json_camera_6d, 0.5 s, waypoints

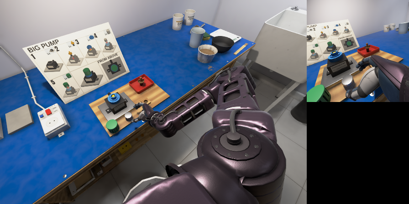R -86 55 610, -78 31 55, 11 -79 60, 61, tips 13 2 104, 20 76 105, 5 77 105, -8 34 56, -18 32 50. Base. Camera 580, 0 -60 -80
{"arm": {"position": [-0.086, 0.055, 0.610], "rotation": [-0.621, -0.525, -0.583, 0.112, -0.795, 0.596], "gripper": 0.061, "thumb": [0.013, 0.002, 0.104], "index": [0.020, 0.076, 0.105], "middle": [0.005, 0.077, 0.105], "ring": [-0.008, 0.034, 0.056], "little": [-0.018, 0.032, 0.050]}, "base": [0.000, 0.000, 0.000]}

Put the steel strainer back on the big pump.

{"arm": {"position": [-0.116, 0.065, 0.630], "rotation": [-0.621, -0.522, -0.584, 0.106, -0.795, 0.598], "gripper": 0.047, "thumb": [0.013, 0.014, 0.104], "index": [0.020, 0.069, 0.105], "middle": [0.005, 0.069, 0.105], "ring": [-0.008, 0.034, 0.055], "little": [-0.018, 0.033, 0.049]}, "base": [0.000, 0.000, 0.000]}
